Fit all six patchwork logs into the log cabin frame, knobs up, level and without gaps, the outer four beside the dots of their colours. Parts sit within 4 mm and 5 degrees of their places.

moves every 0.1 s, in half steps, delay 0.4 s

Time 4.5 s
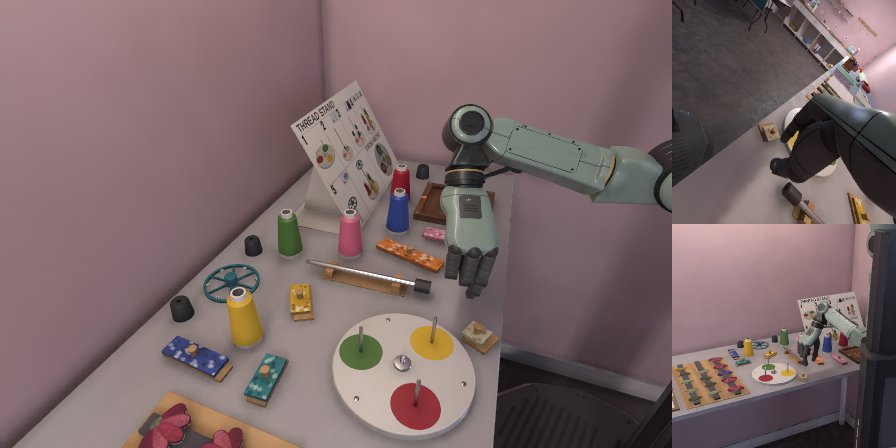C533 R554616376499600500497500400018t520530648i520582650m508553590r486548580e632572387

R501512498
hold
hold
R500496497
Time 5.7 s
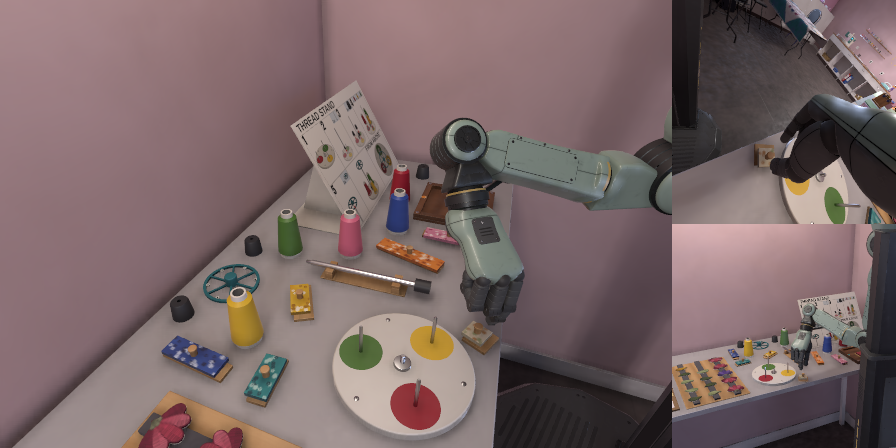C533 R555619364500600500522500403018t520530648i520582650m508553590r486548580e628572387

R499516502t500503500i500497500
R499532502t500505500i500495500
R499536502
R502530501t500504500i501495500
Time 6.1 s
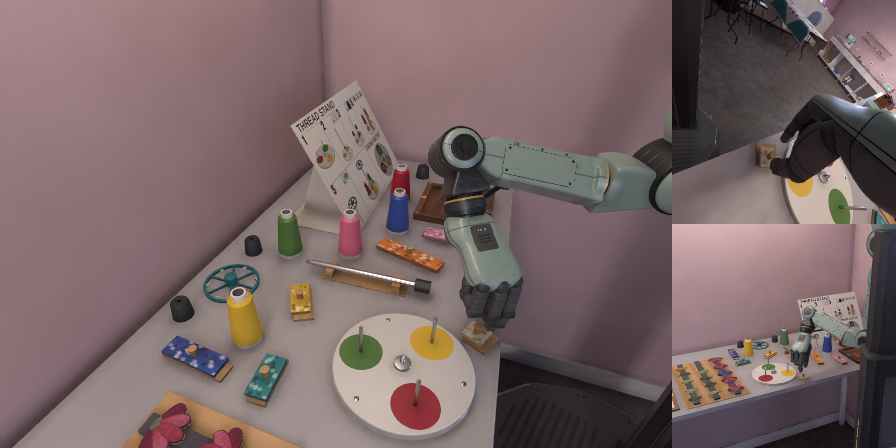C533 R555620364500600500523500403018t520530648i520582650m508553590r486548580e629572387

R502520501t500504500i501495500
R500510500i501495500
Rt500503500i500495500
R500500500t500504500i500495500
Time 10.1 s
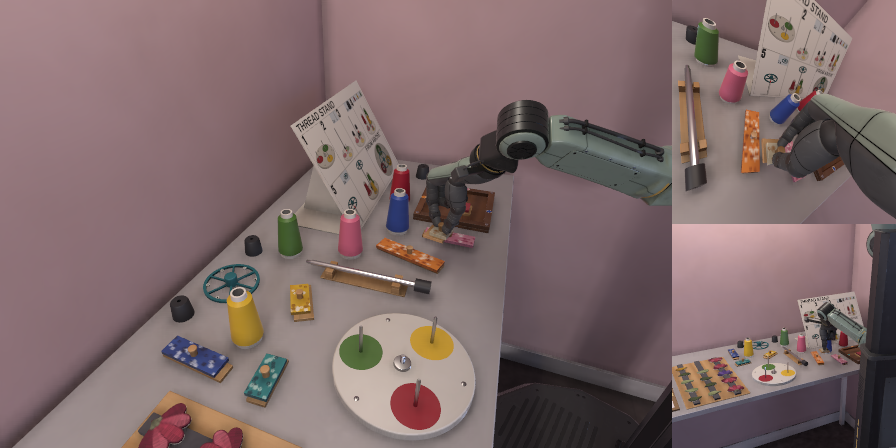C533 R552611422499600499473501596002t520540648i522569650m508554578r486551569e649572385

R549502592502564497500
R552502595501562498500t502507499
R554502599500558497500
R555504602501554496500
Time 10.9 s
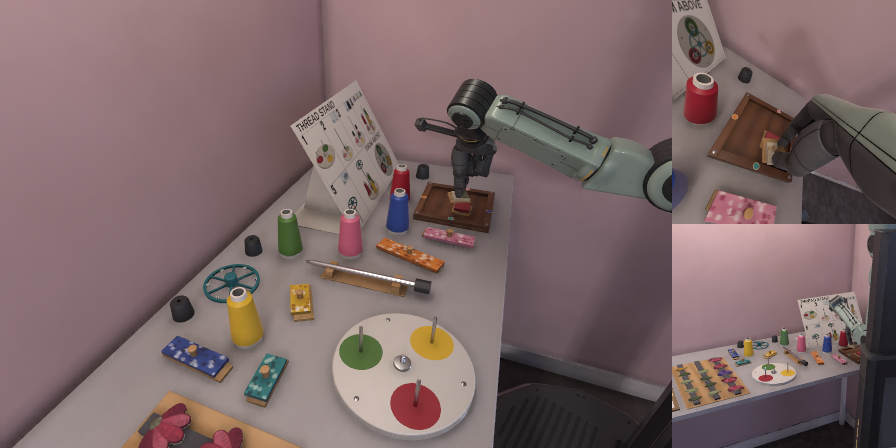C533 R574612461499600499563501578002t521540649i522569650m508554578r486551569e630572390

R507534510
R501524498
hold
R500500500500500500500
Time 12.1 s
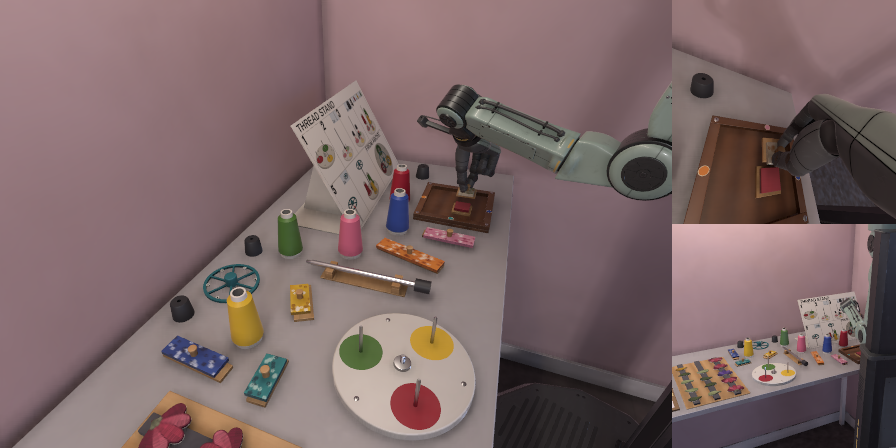C533 R582620475499600500578500562002t521540649i522569650m508554578r486551569e625571396

R499510502
R500510500
R498510499
R498510496
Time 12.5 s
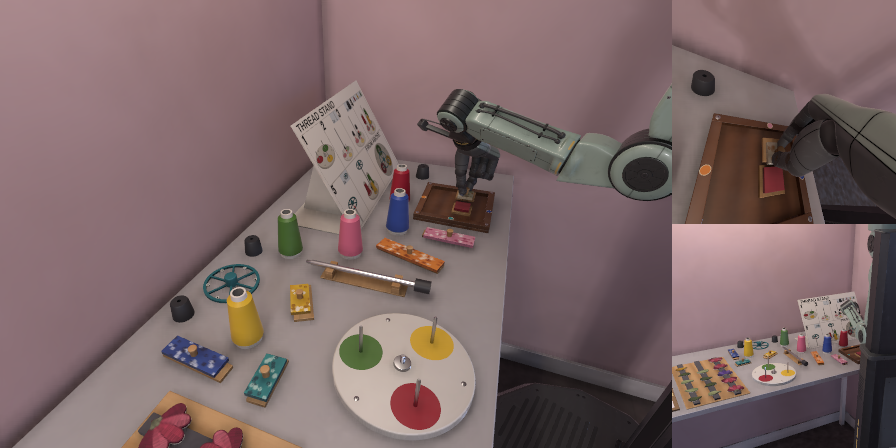C533 R582623475499600500578501562002t521540649i522569650m508554578r486551569e625571396

R498508496502500501500
R500506497
R501504498
R500504500
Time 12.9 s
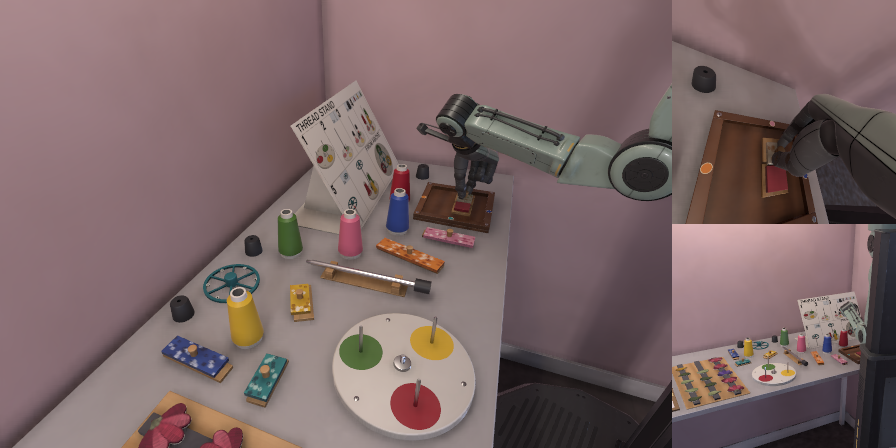C533 R581625475499600500578501562002t521540649i522569650m508554578r486551569e625571396

hold
hold
R500504500t500503499i500497499
Rt500499500i500499500
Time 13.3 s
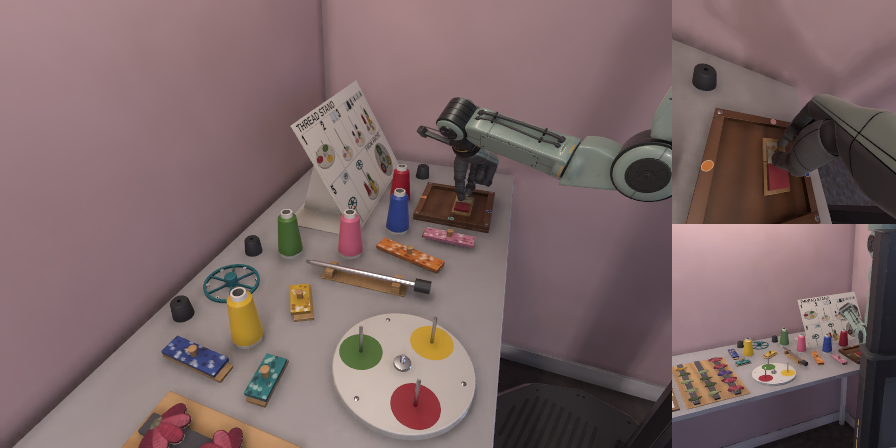C533 R581626475498600501578501562002t521540649i522569650m508554578r486551569e626571395

Ri500501500
hold
Rt500499500i500502500
R500500500i500502500
R500496500t500495500i499507500m500500501r500500501
R500486497t500492500i498512500m500499506r500499505
R493466485500494500500m500500505r500499506
R484452468500488500500t499496500i499506500m500501505r500499507
R467458436498478499500m500501504r500499506
R453474409498466499500m500500503
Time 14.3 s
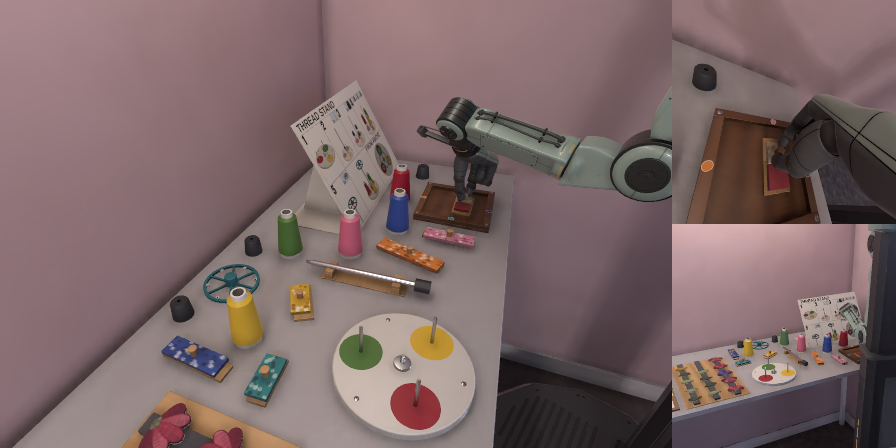C533 R581625475498600501578501562009t520536649i521574650m508554578r486551570e626571395

R446486397500458500500m500500503
R448494395499456502500m500500502
R449496396497452500500m500500502
R450498399497450500500
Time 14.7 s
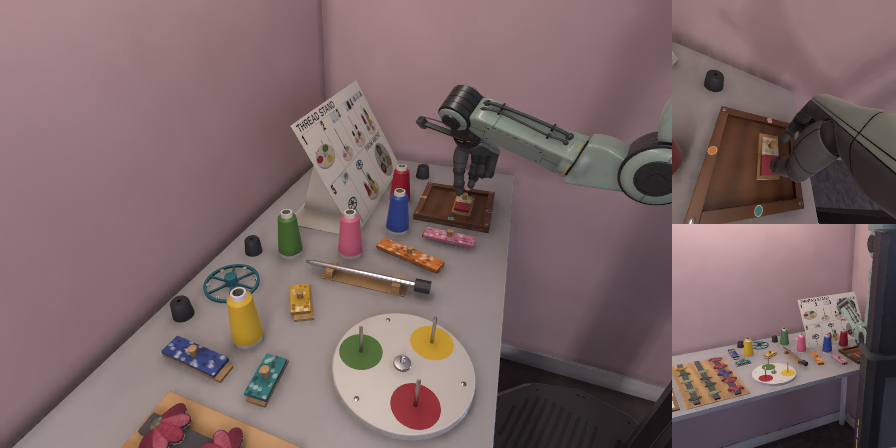C533 R576617465499600501570500572019t520530649i520582650m508554585r486549578e630572390

R449500401497446500500m500499502
R447500402497444500500
R445500408497442500500
R444502414497440500500
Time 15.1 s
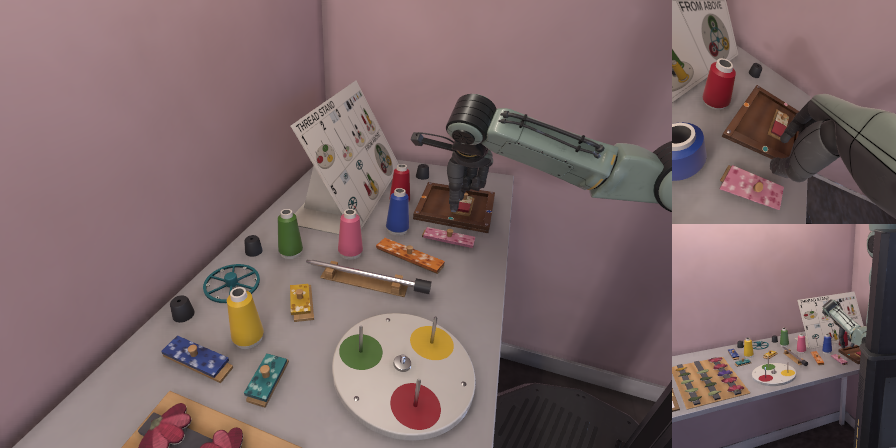C533 R564615442499600501541500591019t519530649i520582650m508553588r486549579e638572386

R438502423497438500500
R432500431497438500500
R424500442497436500500
R419502451499434502500
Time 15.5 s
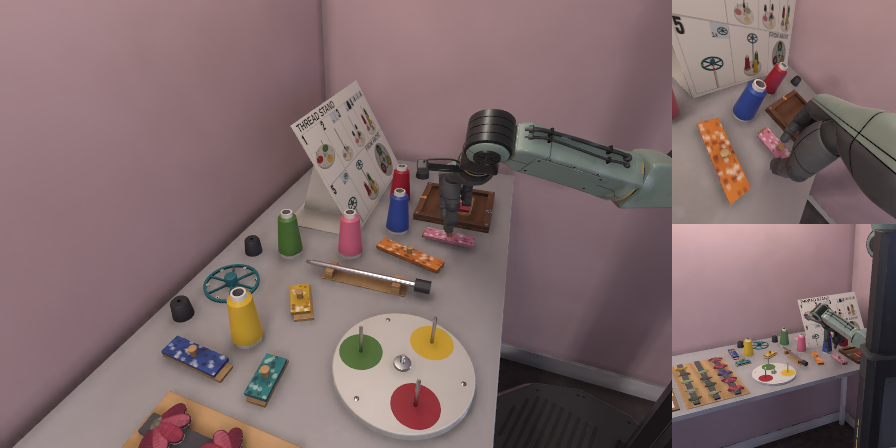C533 R552615422500600500500500600018t519530649i520582650m508552589r486549579e642572386

R419502461499434502500
R419500468498434503500
R420500474498434503500
R422500475499432502500
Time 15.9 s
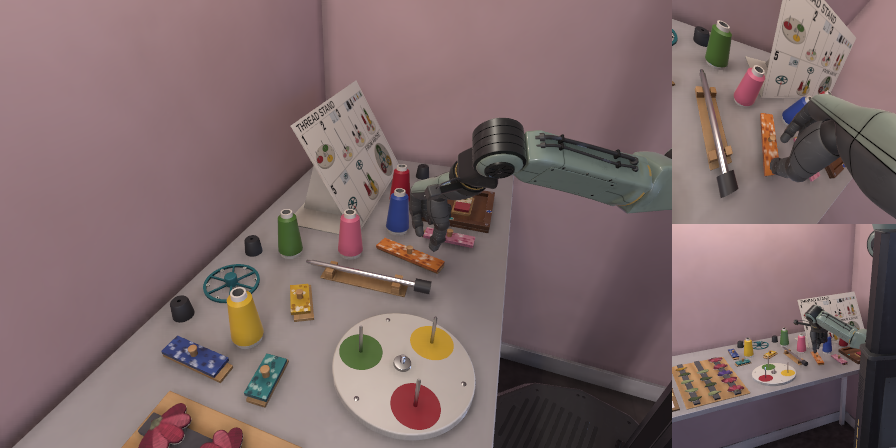C533 R537615408501600500454501589018t519530649i520582650m508552589r486549579e638572386

R426500476499434502500
R428500477499434502500
R432500478499434502500
R434500479498434503500
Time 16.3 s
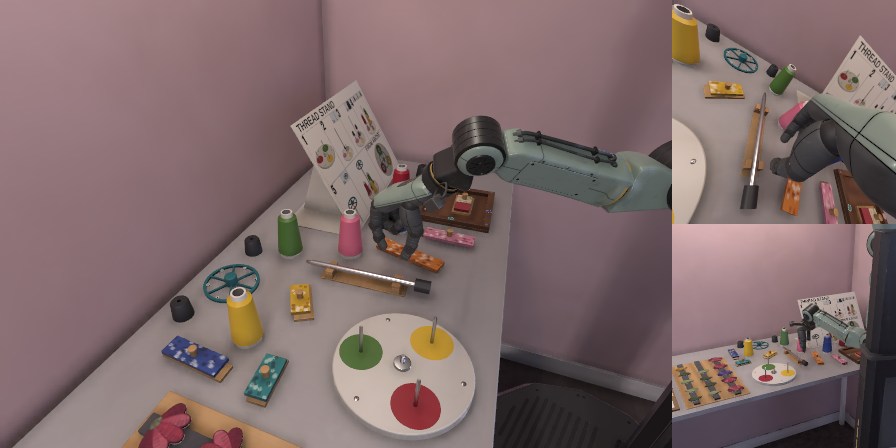C533 R520615401501600500417501556018t519530649i520582650m508552589r486549579e630572386

R437502481498436503500
R439502483499434502500
R440502481499432502500
R441502482499432502500
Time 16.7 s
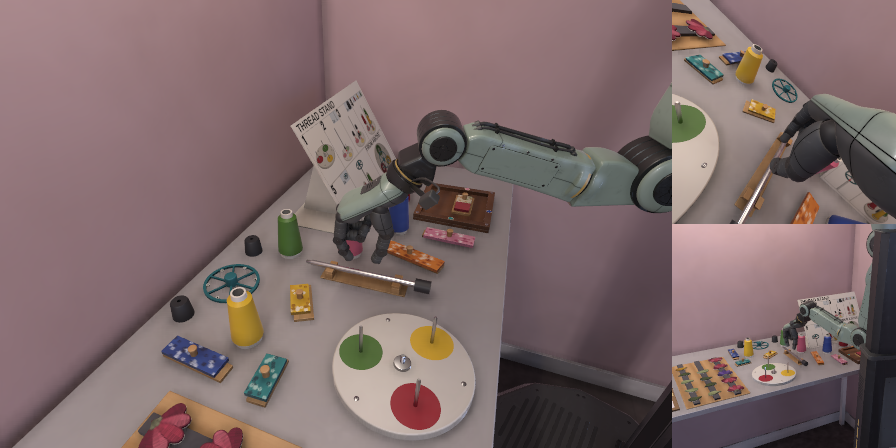C533 R504615396501600500400501509018t519530649i520582650m508552589r486549579e617570389

R447502484497434500500
R452502485497438500500
R459502488499444502500
R467502491499450502500
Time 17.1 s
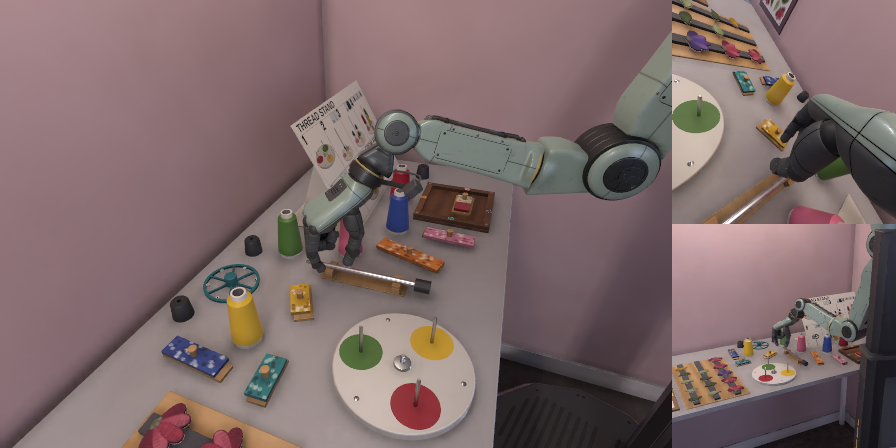C533 R491616392501600501408501460018t519530649i520582650m508552589r486549579e598565393

R473502493497454500500
R479508495498458499500
R487518498500464500500
R495518496500476500500
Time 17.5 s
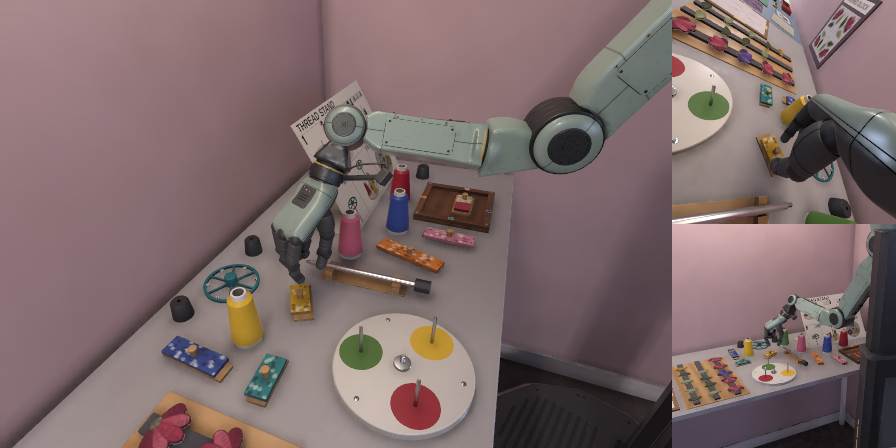C533 R481616389500600501435501424018t519530649i520582650m508552589r486549579e579554398

R498508499500490500500
hold
hold
hold
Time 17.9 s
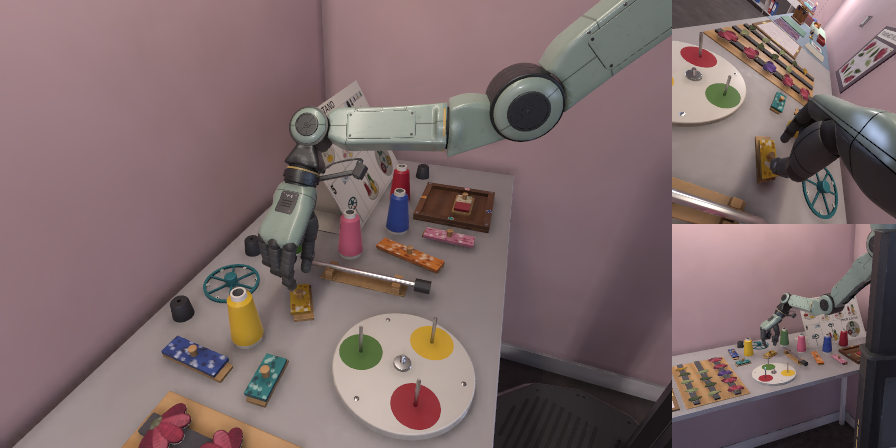C533 R477619388501600500461500408018t519530649i520582650m508552589r486549579e566542401

R500516500t500505500i500496500
R500532500t500506500i500495500
R498534499t500506500i500495500
R497530500t500505500i501494500
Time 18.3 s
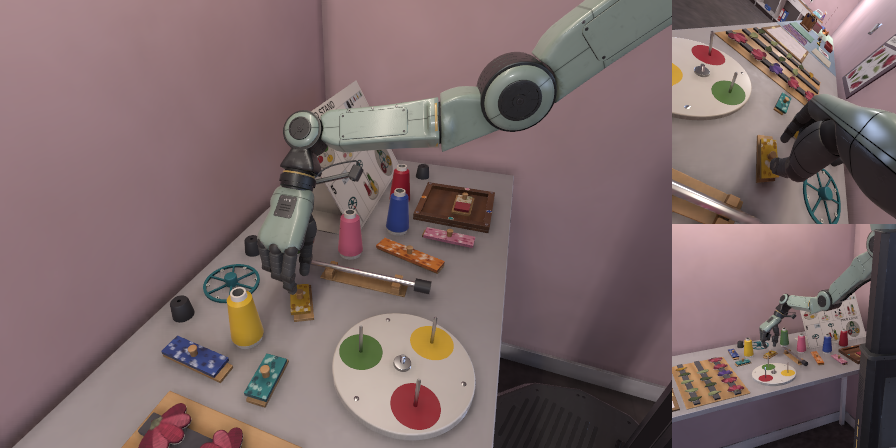C533 R477620388500600500463500407018t519530649i520582650m508552589r486549579e565542401

R500520500t500505500i501495500
R500510500t500505500i501495500
Rt500505500i501495500
Rt500503500i500495500
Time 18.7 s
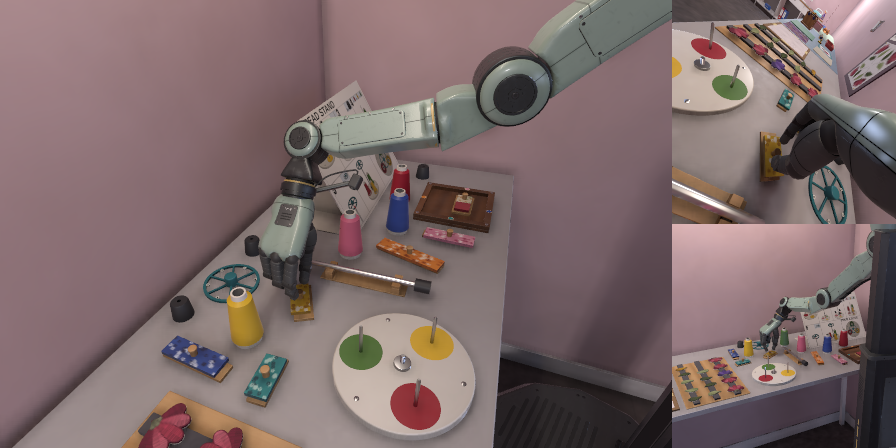C533 R477625388501600500463500407011t520535649i520578650m508552589r486549579e563539401

Rt500500499i500497500
Rt500505498i500496498
Rt501508497i501494497m500500496r500500496
hold
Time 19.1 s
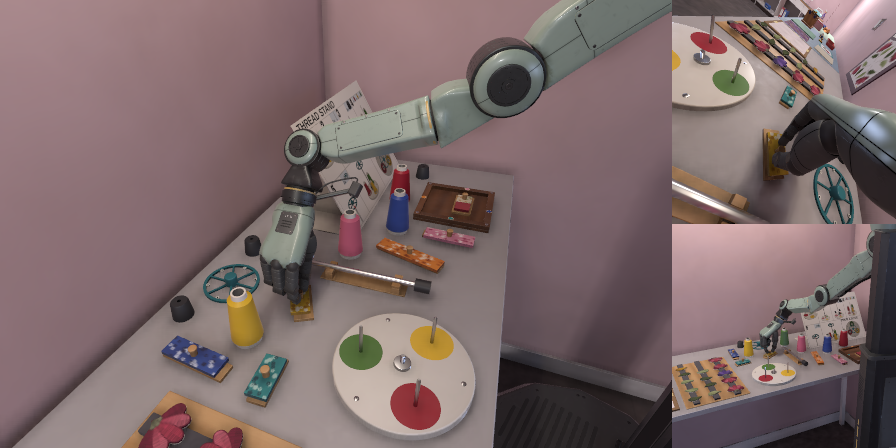C533 R477628388500600500463500407003t520541649i522572651m508553589r486549579e561537402

hold
Ri501494499m500500496r500500497
R500496500t500507499m500500496r500500497
R500476500r500500497
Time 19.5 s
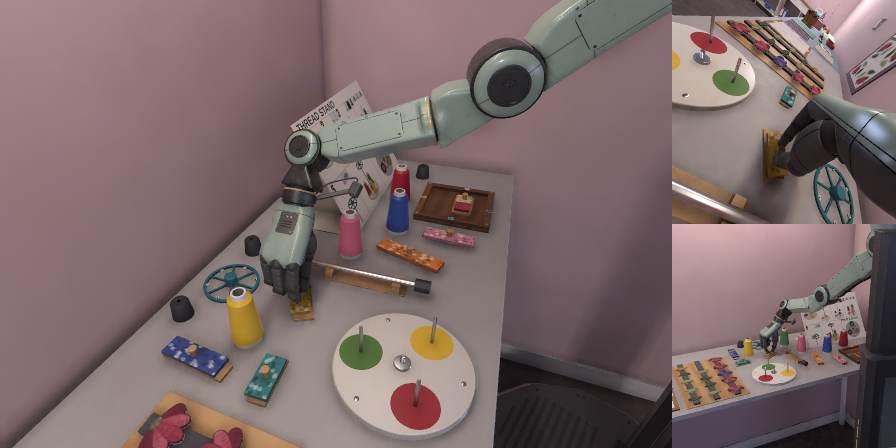C533 R477628388501600500463500407001t520541648i521571650m508553587r486549577e561537402

R500452500m500500496r500501497
R504446501500502500500
R514456505500510500500
R525470510500516500500m500501498r500501498
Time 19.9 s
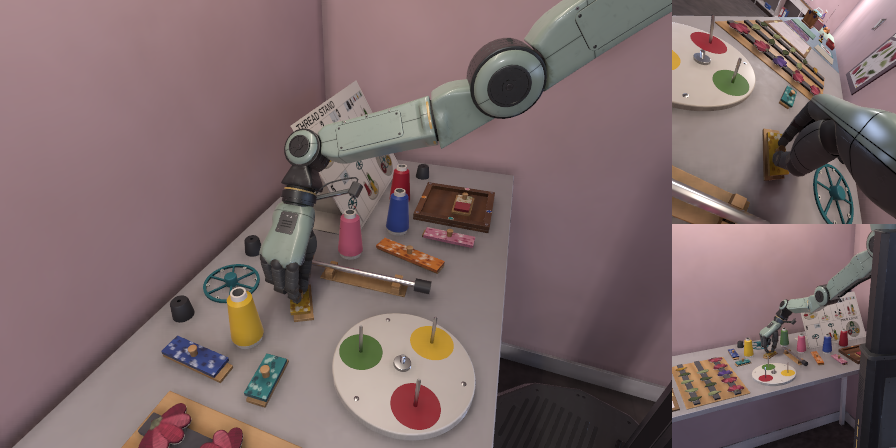C533 R477628388500600500463500407001t520542648i521571650m508553583r486549574e561537402

R529476511500520500500
R529476511500520500500
R530476510498520499500
R539482514498528499500
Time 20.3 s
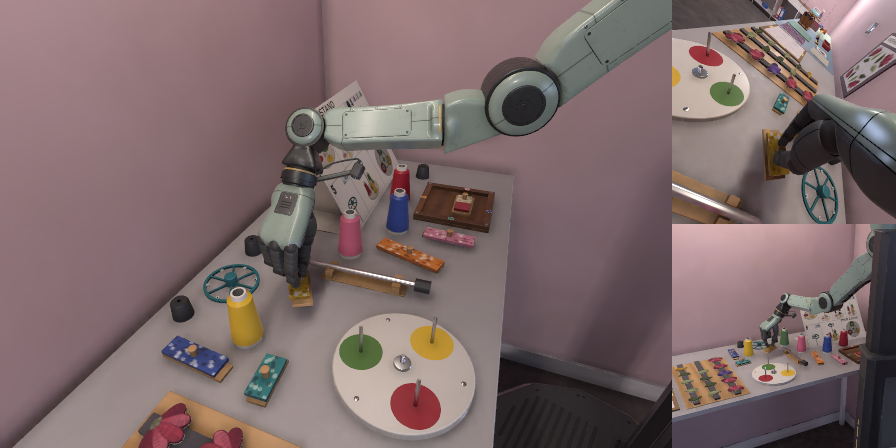C533 R479617388500600500458500409001t519542649i521571650m508553579r486550571e572548400

R550488519500534500500
R557490520500538500500
R562488523501544498500
R570492526501552498500
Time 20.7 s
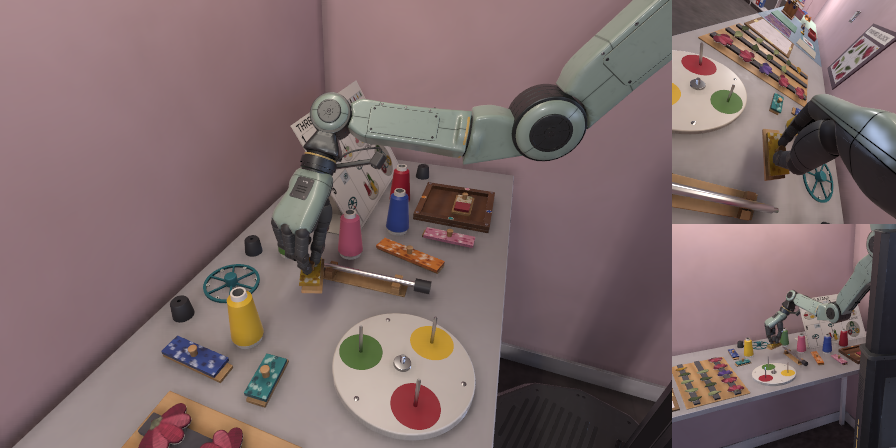C533 R485611391500600500444500417002t519542649i521571650m508554578r486551569e584557399

R574494527500558500500
R579496528500562500500
R580498529500566500500
R578500529501568498500
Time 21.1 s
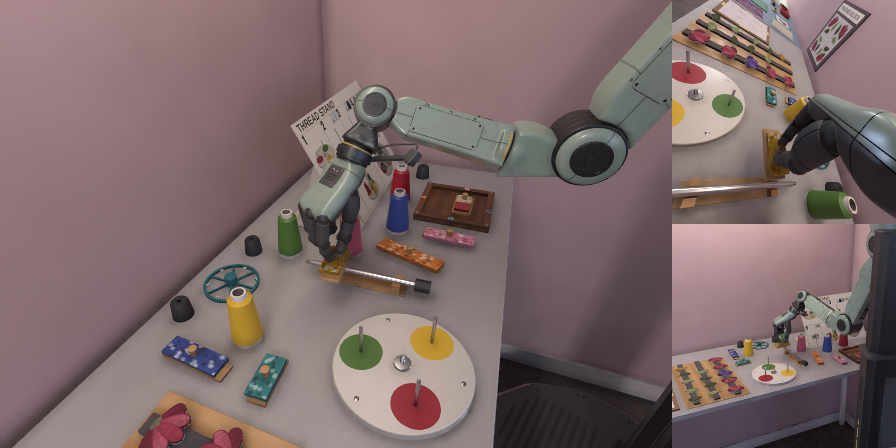C533 R499609395500600500421500439002t519542649i521571650m508554578r486551569e605567395

R575500530501570498500
R575500530501570498500
R574502531501568498500
R569502538501568498500
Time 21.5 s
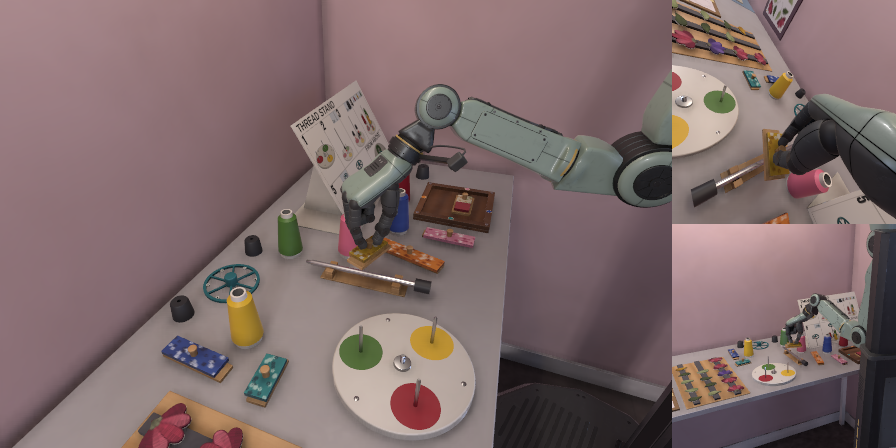C533 R516608401499600500401499483002t519542649i521571650m508554578r486551569e628572388

R563502543501570498500
R558502550501570498500
R550504556501570498500t502506498
R546504563502570497500
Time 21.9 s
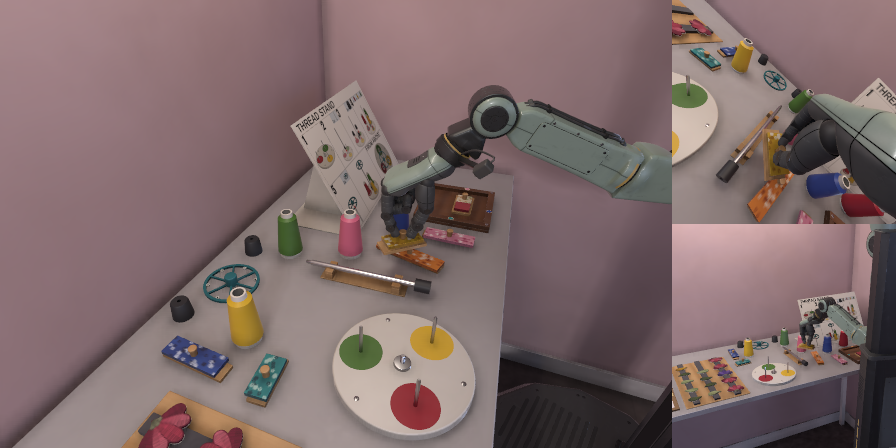C533 R532607408499600499406500535002t519542649i521571650m508554578r486551569e646572384

R539502568502570497500
R534502572502568497500
R530504574502568497500
R531504577501570498500
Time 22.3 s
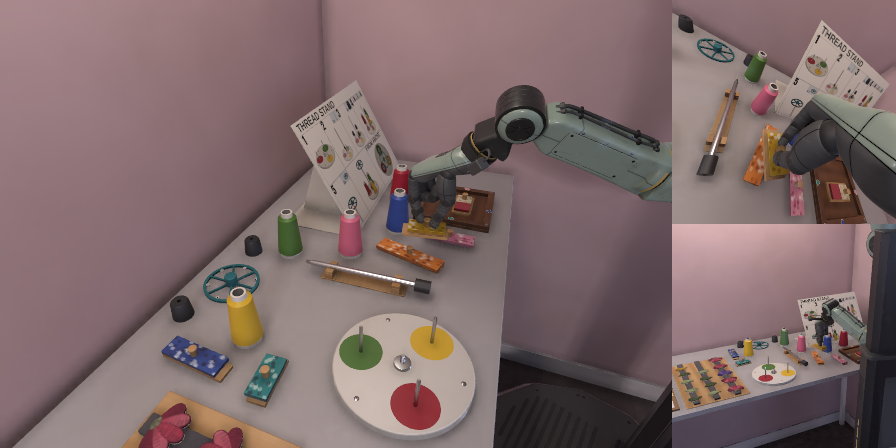C533 R545607419499600499437500578002t520542649i521571650m508554578r486551569e650572384

R531504580500570497500
R533504581501568496500
R533506584502568497500
R534508586502566497500
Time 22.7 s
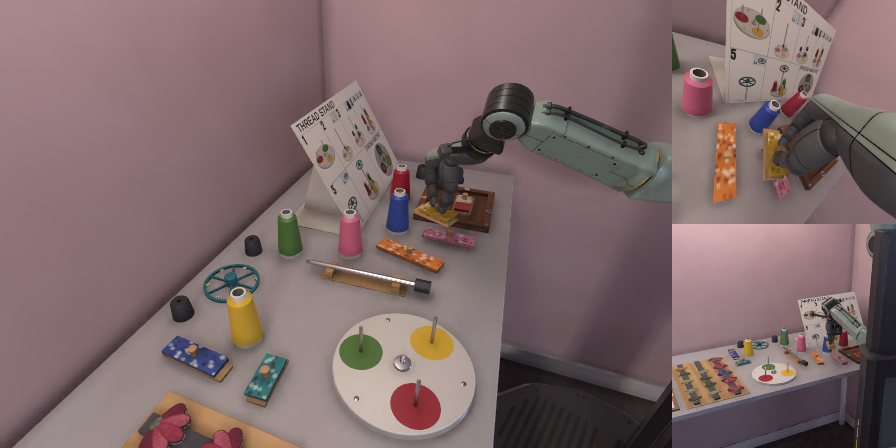C533 R552607433499600500478500598002t520542649i521571650m508554578r486551569e644572384

R534510589500564497500
R536514590500562497500
R533524584500554497500
R526536563501542498500
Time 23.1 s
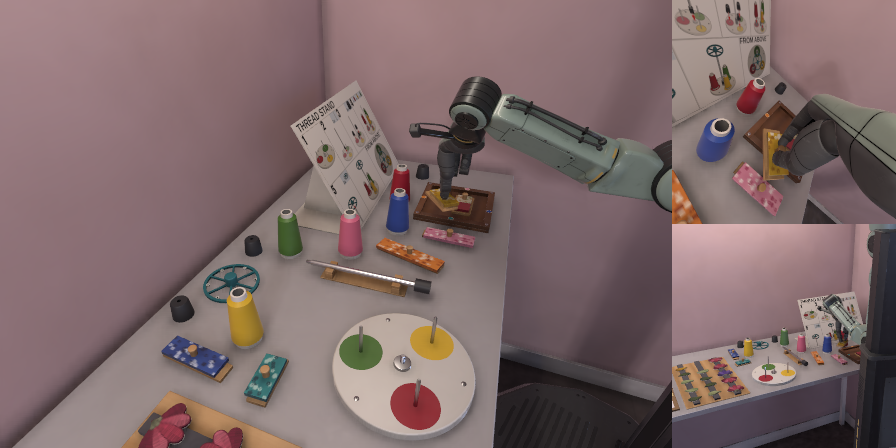C533 R561609453499600500536500593002t520542649i521571650m508554578r486551569e629572390

R515542541501528498500
R507540517501512498500
R502532504
R498516499
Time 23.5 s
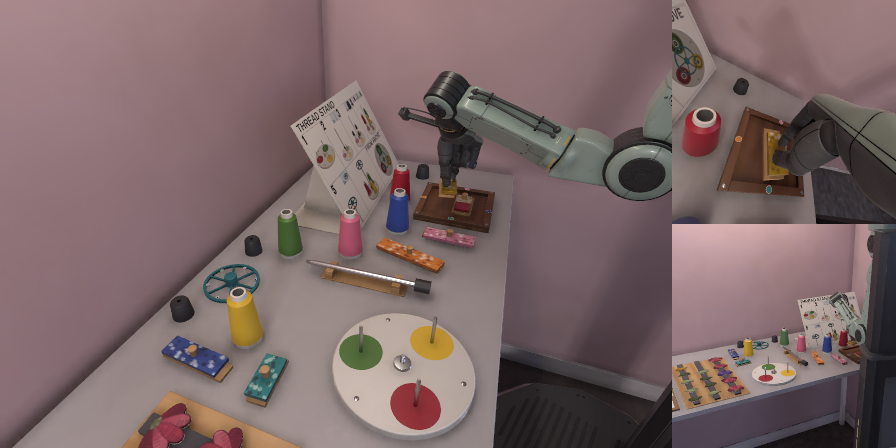C533 R568613471499600499572501570002t520542649i521571650m508554578r486551569e619570399

R498504499
hold
hold
R500502500
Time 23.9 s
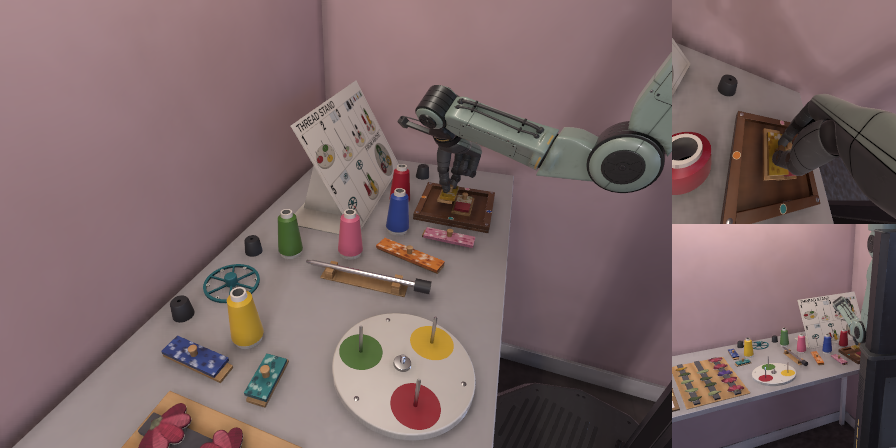C533 R570621474500600500577500563002t520542649i521571650m508554578r486551569e618570400

R500506500503498500500
R500510500
R500510500502498501500
R500510500
R501510498
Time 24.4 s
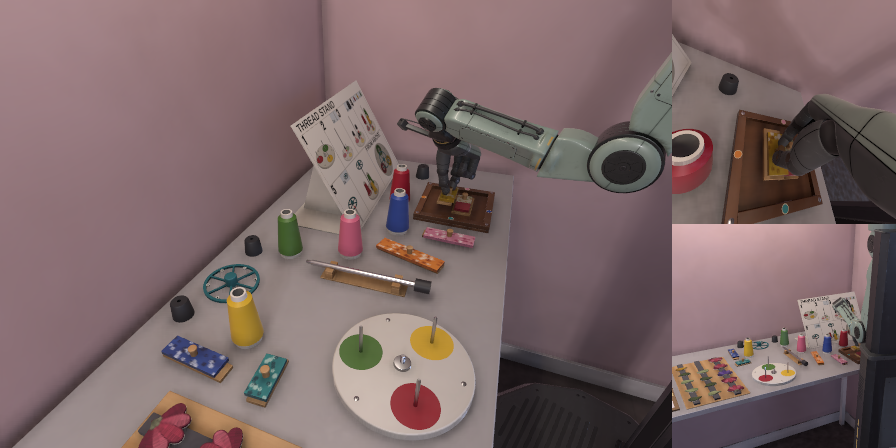C533 R570621474500600500577500563002t520542649i521571650m508554578r486551569e618570400

R501512498t500506499i501493498
R503510500
R504508498
R504506498
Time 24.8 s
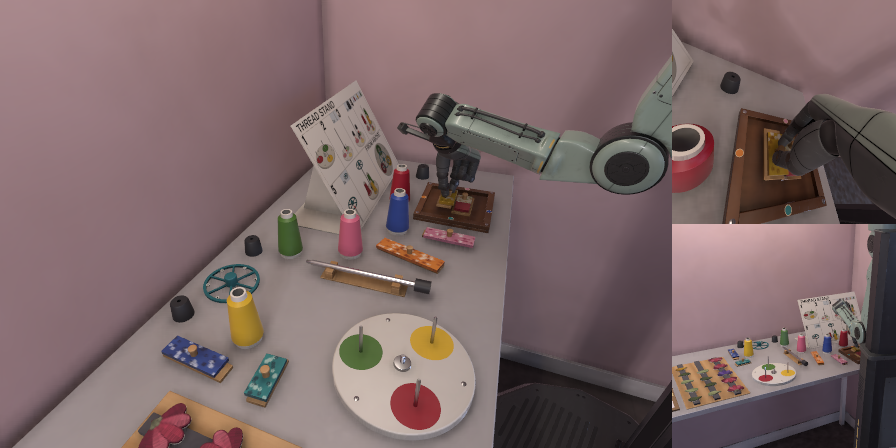C533 R570623474499600501576499564002t520542649i521571650m508554578r486551569e619570399

R501506498
R500504500
R500504500
hold
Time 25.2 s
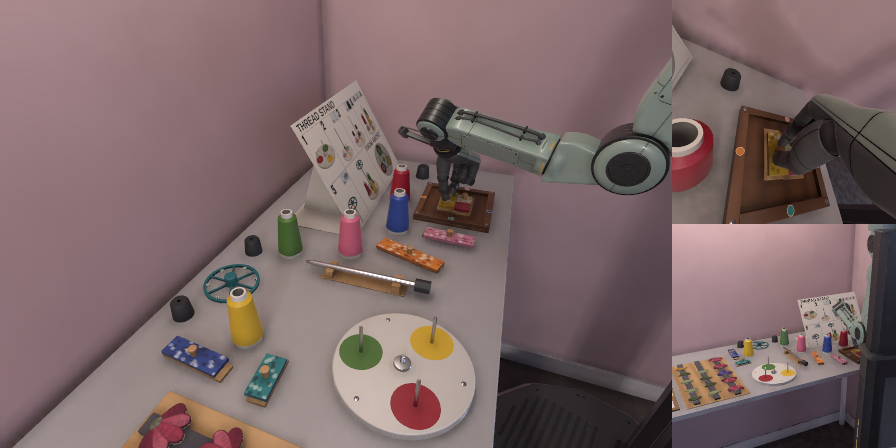C533 R570626474499600501576500565002t520541649i522571650m508554578r486551569e619570399

hold
Rt500504499i501496499
R500506500t500501500i500499500
R500504500t500499500i500501500
hold
Rt500499500i500501500
R500500500t500498500i500502500
R500496500t500495500i499505500
R500486500t500491500i499508500m500500502r500499504
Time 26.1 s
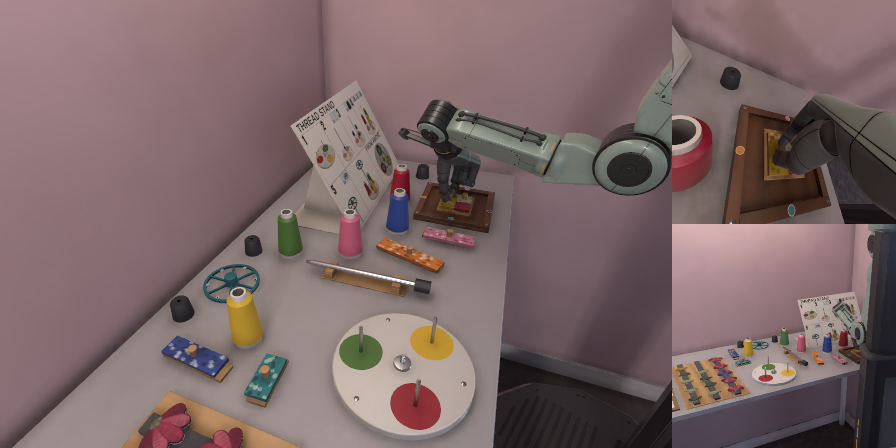C533 R570626474499600502576500564003t520541649i522572650m508554578r486551569e619570399

R497456493500494500500t500490500i498509500r500499506
R491430481498484499500t500494500i499506500m500497506r500498508
R472426453497472498500m500499505r500499506
R455436425498462496500r500499504
R447454407498456496500m500500503r500500502
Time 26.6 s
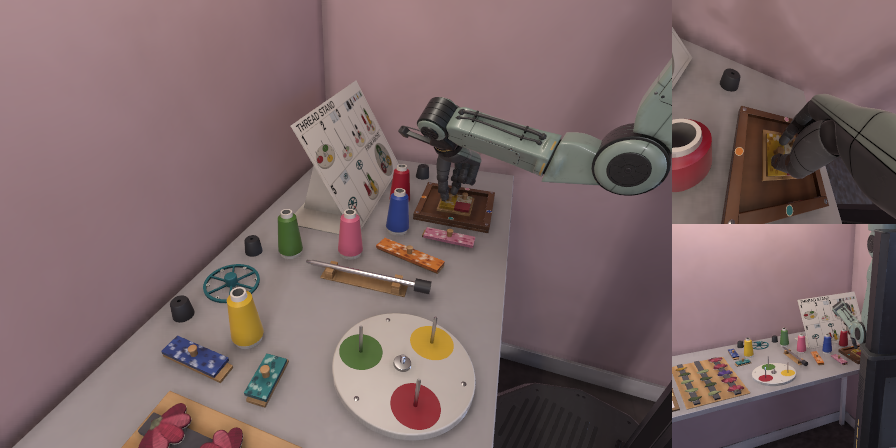C533 R570622474499600501575500566015t520533649i521580650m508554579r486550573e620570398

R442468399496452495500m499500503
R441480398496448495500r500500501
R442486399496446495500m500500503
R442490399496444495500
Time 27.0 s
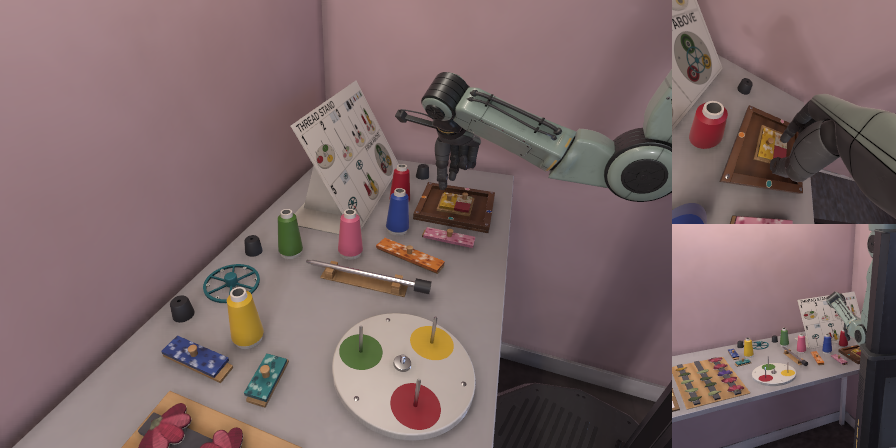C533 R562608459501600500555499583018t520530649i520583650m509552584r486548579e622571393

R442494399496442495500m500500503
R442498399496442495500
R443498402498442496500
R442500403498440496500m500501500
